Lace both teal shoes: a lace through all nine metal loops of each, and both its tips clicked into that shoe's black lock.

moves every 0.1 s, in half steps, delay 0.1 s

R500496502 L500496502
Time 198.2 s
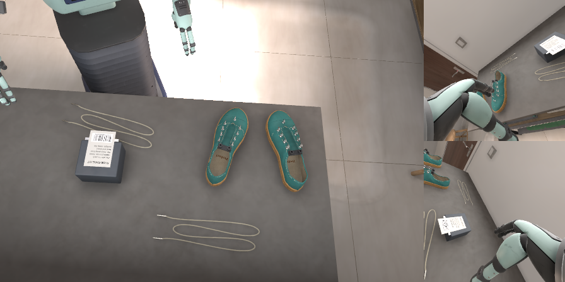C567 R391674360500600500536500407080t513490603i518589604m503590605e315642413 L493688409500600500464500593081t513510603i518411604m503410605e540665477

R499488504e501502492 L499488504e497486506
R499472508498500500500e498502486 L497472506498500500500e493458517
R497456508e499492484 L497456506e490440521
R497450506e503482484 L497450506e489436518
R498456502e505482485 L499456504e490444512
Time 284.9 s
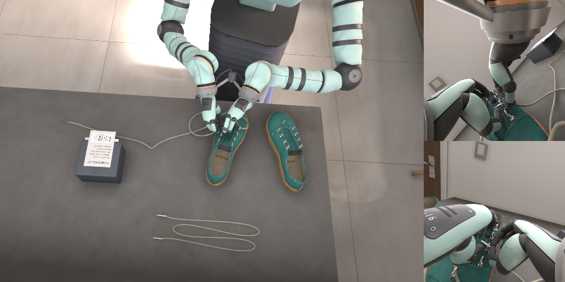C567 R522736361546584470467485407000t515533591i516544592m506537556e480736457 L526735359470584454536554576003t515472591i515449592m506463562e622717400

Lt500497500i501506500
Lt500497500i501506499
Lt500497500i501505499
Lt500500499i500501499
Lt501498497i501503497m500500499
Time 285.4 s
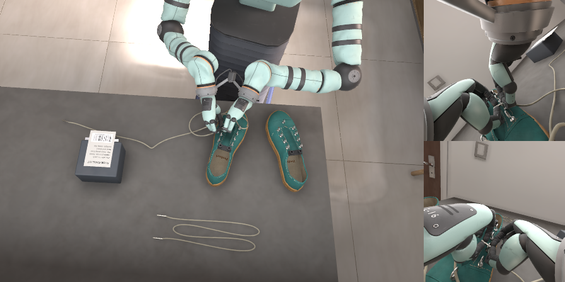C567 R522736361546584470467485407000t515533591i516544592m506537556e480736457 L526735359471585455536553577000t514470591i516456592m506463562e622717400

Lt501494496i501505496m500500497
Li501506496
Lt501493497i501506497m500500497
Rt500502499i500497498m500500501 Lt500494498i501506498m500500497
Rt500500499i500500499m500500502 Lt501495498i501505498
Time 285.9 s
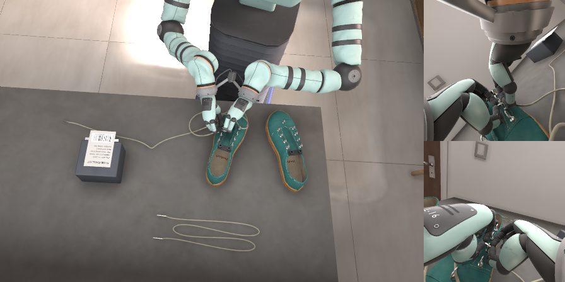C567 R522736361546584470467485407000t515533591i516544592m506537557e480736457 L526735359471585455536553577000t515468590i517457591m506463558e622717400

R500496502502500498500t500496500i499505499m500500504 Lt500496498m500500497
Rt500493501i499509500m500500502
R500496502502500500500t500493501i499508500m500499503 Li500504498m500500498
R495492503t500496500m500500503 Lm500500498
R495484505 L502496502m500499498
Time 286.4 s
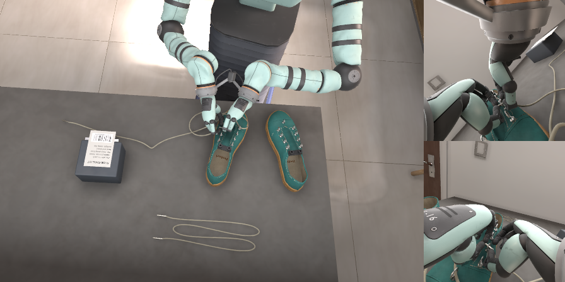C567 R522736361546584472467487407006t515526591i515553592m506536561e480736456 L526735359471585455536553577000t515469590i516457591m506463554e622717400

R501476504498498498500 L510494500t501495498i501504498
R510472502499496496500 L523490496
R521472497499496496500 L531484495498500500500
R525476494499496494500e495482479 L533480496496498501500
R521484495499496496500 L529478497494496501500
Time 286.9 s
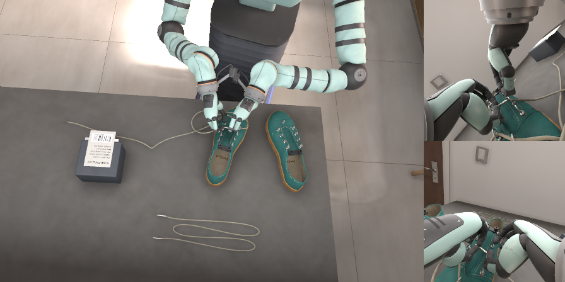C567 R525730361550582472469487406007t515526591i515553592m506537562e480733453 L532732358471584454535554576000t515468590i517457592m506462553e628716400

R515488496498496498500 L520480499492498501500
R506492499500498498500 L512488502494498499500
hold
L500496502
hold
R502498502502502500500
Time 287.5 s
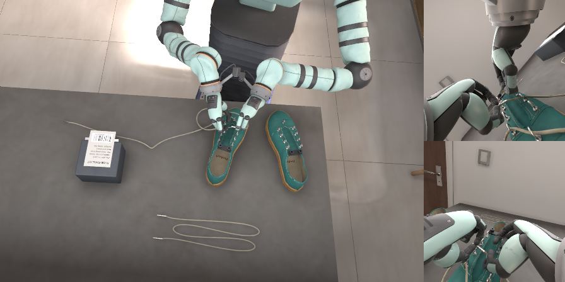C567 R527728360552581473470488405007t515526591i515553592m506537562e480732452 L535730357472582450534557575000t515468590i517457592m506462553e630715401

R508500503509510506500e501486484
R511504504514516511500e503476472
R514510500514516513500e509478473
R514512498511512508500t500503500i500497500e510482477
R508506499510506504500t500506500i500495500e501484484
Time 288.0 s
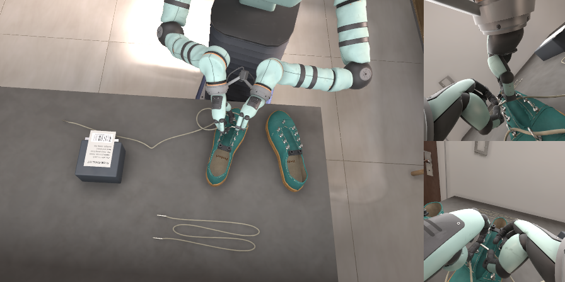C567 R530731360543587476461494408007t515526591i515553592m506537562e482728446 L535730357472582450534557575000t515468590i517457592m506462553e630715401

R502500502t500505500e494486489
R499496504502500498500i501495500e493490495
Rt500502500i501495500
Rt500502500i501495500
R500498502t500503500i500496500
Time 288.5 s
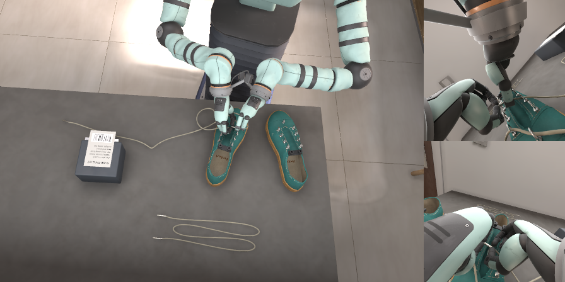C567 R530732360543588479459498409000t515531591i516547592m506537562e481726445 L535730357472582450534557575000t515468590i517457592m506462553e630715401

Rt500499500
Rt500503498i500497498m500500499
Rt500505497i501495497m500500498
Rm500500497
hold
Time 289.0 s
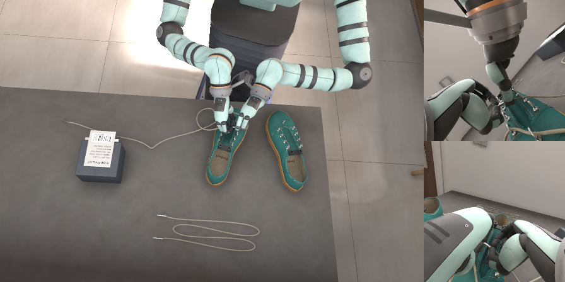C567 R530732360543588479459498409000t514532591i516543592m506537561e481726445 L535730357472582450534557575000t515468590i517457592m506462553e630715401

Rm500500497
Rt501505497 Lt500497499i500504498
Rt501506497i501495497m500500497 L500496502502500500500t500499499i500501499
L500496502504500499500t500501500i500499500
Rt501507496i501494496m500500498 Lt500501500i500498500
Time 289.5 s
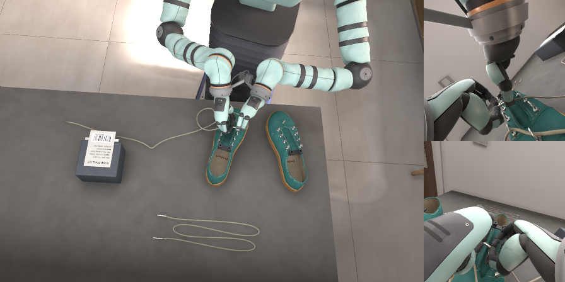C567 R530732360543588479460498409000t515532590i516543592m506537556e481726445 L535730357473583451535556576000t515469590i516457592m506462553e630715401

L502496502t500502500i500498500
Rm500500498 L513486504t500503500i500497500
Rt501506497i501495497 L524476504504502503500t500506500i500493500m500500501e525482494
Rt501504498i501497498m500501498 L524478500512504510500i499492500m500501505e534474494
R500496500498500502500m500500499 L519482493522506516500t500502500m500502506
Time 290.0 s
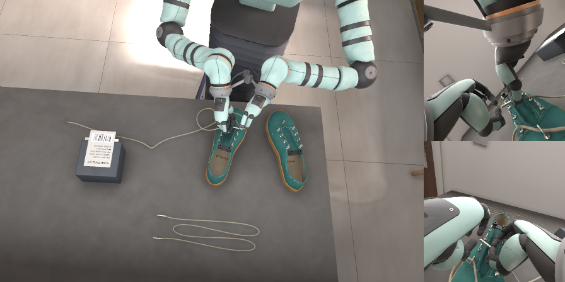C567 R530732360543588479460498409000t515532590i516543592m506537554e481727445 L539727357469584456534553577005t515474590i516450592m506463554e635712400

R497490495490498509500 L516484491525508519500i499497500m500501506
R491488490481496517500m500500501 L514488490527508519500m499500505
R488488488474496520500 L512490490527508519500
R488492488474496522500 L510490490527506519500
R492498488474496522500 L508494489528506515500
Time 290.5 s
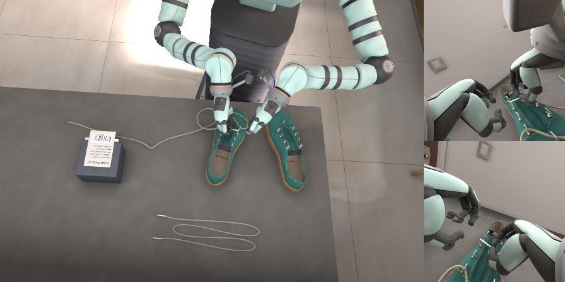C567 R528730356530588465464476410000t515532590i516544592m506538554e478726446 L542724355452585480531538587007t515474590i515447592m505464562e643705400

R492504488474496520500 L504496487531504509500
R491510490475496518500 L496500485532502501500
R493512493477496518500 L490504486531500495500
R496506497486498510500 L484506487529498487500
R498500502 L480508488526498480500
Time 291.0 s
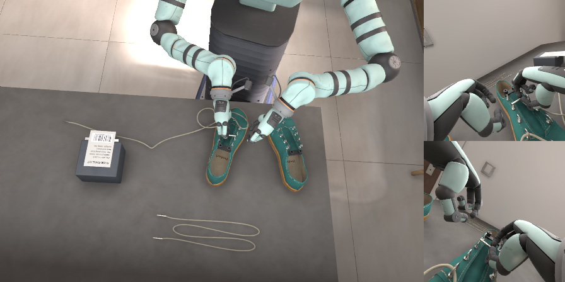C567 R526732353518584448473454416000t515532590i516544592m506538554e475727448 L541726352450587504532514594007t515474590i515447592m505464562e642699397

L479510490522498477500
L481510493518496479500
L488504498511498486500
L496498501
hold
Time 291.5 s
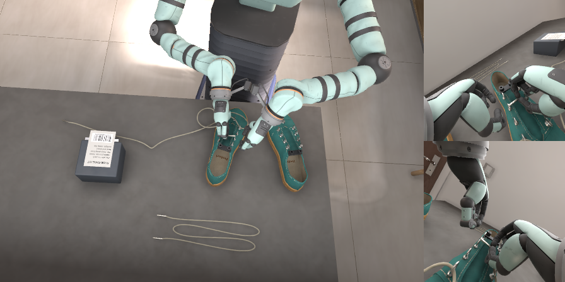C567 R526733353518583448473453416000t515532590i516544592m506538554e475727448 L537729350465592518531493595007t515474590i515447592m505464562e630692391

hold
R497490504 L502494502
R495482503e493490495 L502492502
R493480503e491488494 L500492502498498500500
R493484503500502502500 L497492504
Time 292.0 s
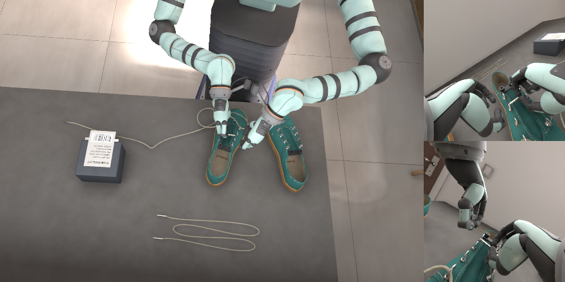C567 R525730353518583448473453416000t515532590i516544592m506538554e474726448 L538728349465592517530494595007t515474590i515447592m505464562e630692391

R497494504502508511500 L497498504
R501504506505514521500 L497502504
R503512505506516523500 L497502504
R504514503507516521500t500504498i500496498 L497500504
R502508502504510515500
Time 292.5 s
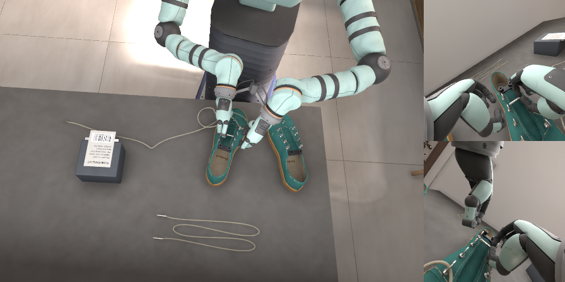C567 R524732354501587450471452417000t515532590i516544592m506538554e479727446 L537728350465592517530494595007t515474590i515447592m505464562e630692391

hold
hold
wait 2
R499496504
hold
R506496503
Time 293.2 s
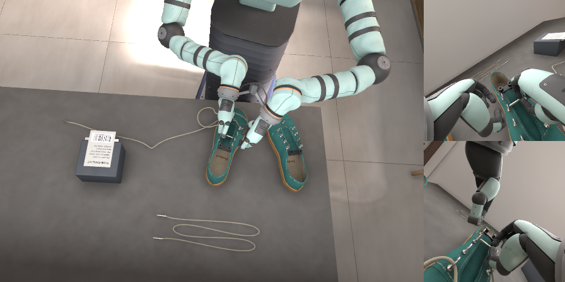C567 R524733354495587451471452417000t515532590i516544592m506538554e482727445 L537729350465592517530494595007t515474590i515447592m505464562e629693391

R512498500
R517498497
R517498497
R515498496e510490488
R515496496
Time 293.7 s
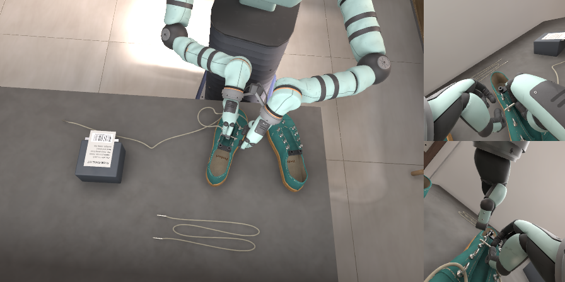C567 R528733353495587451471452417000t515532590i516544592m506538554e484727444 L537729350465592517530494595007t515474590i515447592m505464562e629693391

hold
hold
hold
hold
L497504504491502507500
L497512506484504511500
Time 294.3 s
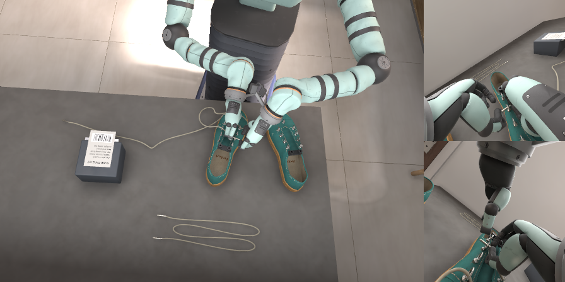C567 R529733352495587451471452417000t515532590i516544592m506538554e486726443 L537729350463592515531497595007t515474590i515447592m505464562e630694392

L495516507483504515500e516528513
L493516505485504516500
L491516505490502510500
L491514505495500503500t500498500i500503500
L495506503500500500500t500495500i500505500
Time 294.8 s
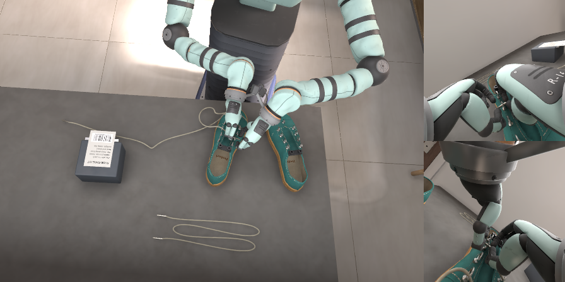C567 R530733352495587451471452417000t515532590i516544592m506538554e486726443 L535734350454589506533510594006t515474590i515447592m505464562e633700394

Lt500496500i500505500
L500496502502500498500t500497500i501505500
Lt500498500i501505500
Lt500498500i501505500
Lt500497500i500505499
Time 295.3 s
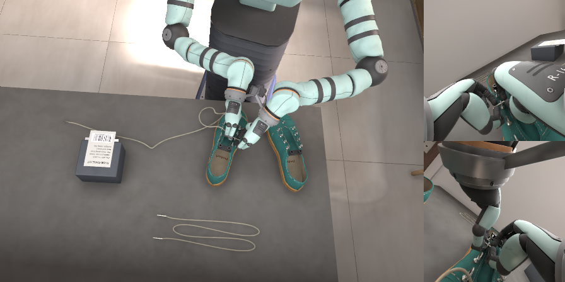C567 R529733352495587451471452417000t515532590i516544592m506538554e486726443 L535734350455589507533509594000t515469591i516454592m505464562e632700394

Lt500501499i500501499
Lt500498498i500503498
Lt501495497i501505497m500500498
Lt501492496i501507496m500500497
Lt501493497
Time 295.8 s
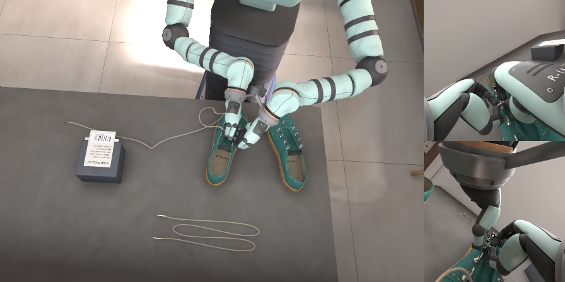C567 R529733352495587451471452417000t515532590i516544592m506538554e486726443 L535734350455589507533509594000t515468590i516457591m505464561e632700394

R500498502502502498500t500501499i500499499m500500502 Li501506497m500500497
R500498502504502499500t500497500i499505500m499499504 Lt501493497
Rt500494500i499509500m499499506 Lm500500497
R499494504t500494500i499509500m500500504 Lt501492496i502507496
R501484508498498498500m500501503
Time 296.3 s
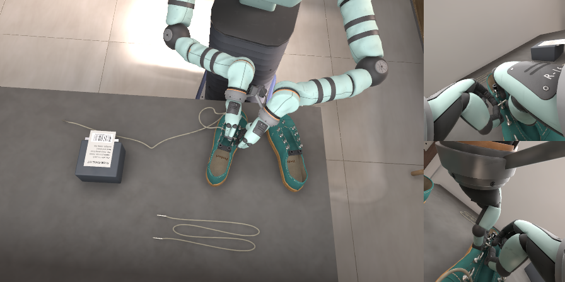C567 R529733352495588453470454417004t514528590i515551592m505537560e486726443 L535734350455589507533509594000t515468590i516457591m505464556e632700394

R504474513497496493500m500500502 L502496502m500500498
R510476510492494486500 L514498498
R514486502487490480500 L525496494498500498500
R516490499484488475500m500500501 L527488495496498485500m500499498
R517492497484488475500 L525482496495494473500
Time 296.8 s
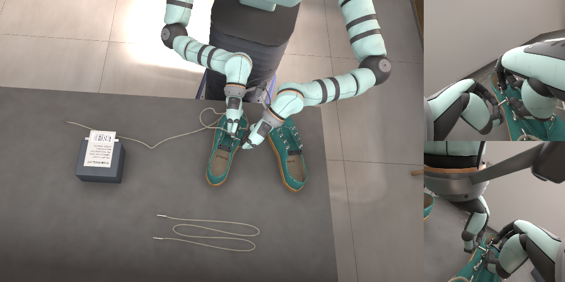C567 R533729353512583446469451419006t514526590i515554592m505537562e483727445 L539734349459591506533508594000t515468590i516457591m505463554e635698394

R514494498486488475500e479500507 L521480497493492468500
R514494498488490478500 L516480501495492471500
R508494499492494486500 L510486502497496481500
hold
R502496502498498500500
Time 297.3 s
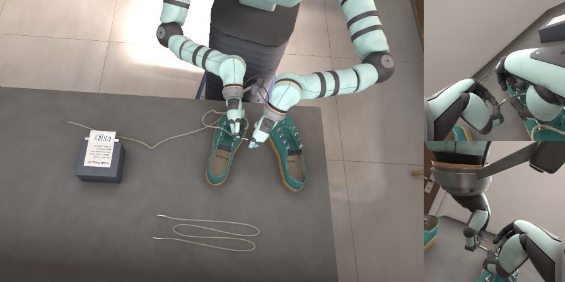C567 R537728352528575440467449421007t514526590i515554592m505537562e480728447 L544731348478598501530506595000t515468590i516457591m505463553e633692392

hold
hold
R505500497500500512500
R512504492500498524500
R512508488500498522500
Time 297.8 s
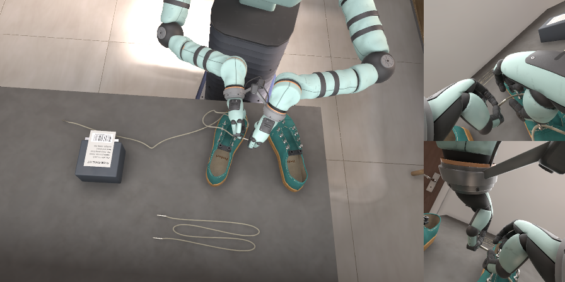C567 R538728351523576440471446421007t514526590i515554592m505537562e481727446 L544731348478598501530506595000t515468590i516457591m505463553e632692392

R510512488502500514500t500502500i500497500
R505506493503500507500t500504500i500495500
R500500500504500501500
Ri501495500
Rt500502500i501495500
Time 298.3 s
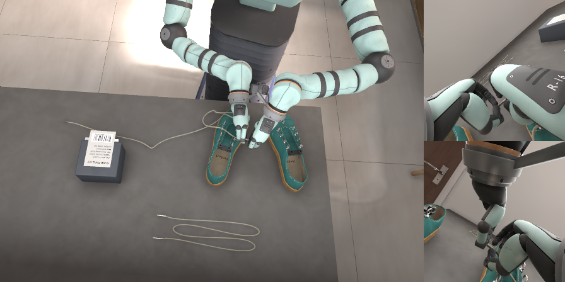C567 R539731349517580442476446419001t514529590i515549592m505537562e484725443 L544731348478598501530506595000t515468590i516457591m505463553e632692392

Rt500502500i501495500
Rt500498500i500495499
Rt500501499i500498498m500500499
Rt501505498i501495497m500500498
Rt501509496i501494496m500500497
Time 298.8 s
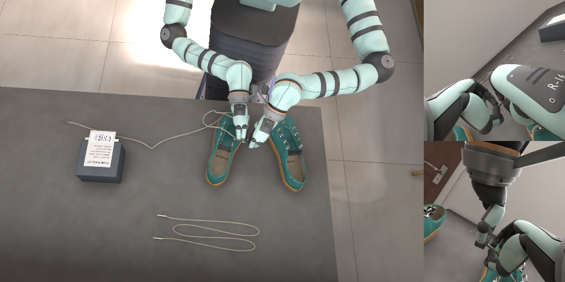C567 R539731349517580442476446419000t515530590i516543591m505537562e484725443 L544731348478598501530506595000t515468590i516457591m505463553e632692392

Rt501506498i501495498m500500497
Rt500503499i500498499m500500497 Lt500494497i501505497
Rt500504499i500497499m500500497 L500496502500500498500t500498499i500502499
L500496502502500498500t500501500i500499500
Rm500500498 Lt500502500
